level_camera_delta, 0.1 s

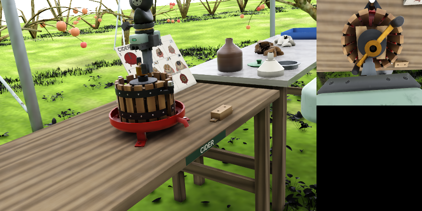R -54 216 1087, 0 100 1, 60 0 80, 0. Base. Camera 445, -3 30 95, 99 10 0

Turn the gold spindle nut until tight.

R459501494500500500500 B500500500
